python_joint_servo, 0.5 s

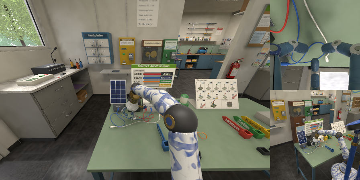R joints 3 27 28 78 -4 70 -124, 561 185 840, 8 19 -98, -83 55 4, 30, tips 0 -23 133, 19 11 133, -20 11 133. Torso joints 272. Base. Camera 32 150 1328, 90 -1 -45, -1 -100 0
arm.servo_j([0.054, 0.478, 0.489, 1.353, -0.068, 1.214, -2.158])
arm.gripper.move(0.030)
arm.move_thumb(0.000, -0.023, 0.133)
arm.move_index(0.019, 0.011, 0.133)
arm.move_middle(-0.020, 0.011, 0.133)
torso.move(0.272)
base.move(0.000, 0.000, 0.000)

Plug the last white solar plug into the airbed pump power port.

arm.servo_j([-0.102, 0.720, 0.620, 1.084, -0.161, 1.434, -2.597])
arm.move_thumb(0.000, -0.022, 0.133)
arm.move_middle(-0.021, 0.012, 0.133)
